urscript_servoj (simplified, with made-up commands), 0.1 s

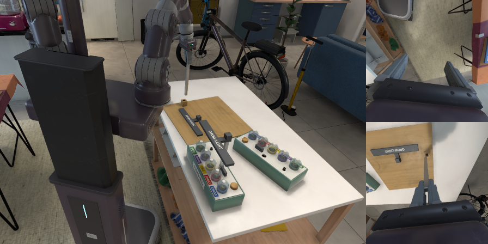R joints 1 35 17 74 -10 47 55, 566 -224 294, 12 -13 -98, 76 65 1, 12. L joints 45 14 30 92 0 44 -45, 338 464 294, 0 0 -100, 0 100 0, 94. Torso joints 837. Base. Camera -691 -436 803, 80 14 -58, 22 -97 6
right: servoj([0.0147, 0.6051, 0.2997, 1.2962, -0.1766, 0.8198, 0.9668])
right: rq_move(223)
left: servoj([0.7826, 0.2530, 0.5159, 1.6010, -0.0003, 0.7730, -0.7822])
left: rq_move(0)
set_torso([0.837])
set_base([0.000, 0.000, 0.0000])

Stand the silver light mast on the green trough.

right: servoj([0.0891, 0.4769, 0.3165, 1.4059, -0.1666, 0.8196, 0.8764])
right: rq_move(255)
left: servoj([0.7827, 0.2511, 0.5163, 1.6027, -0.0001, 0.7720, -0.7824])
set_base([0.000, 0.000, 0.0001])
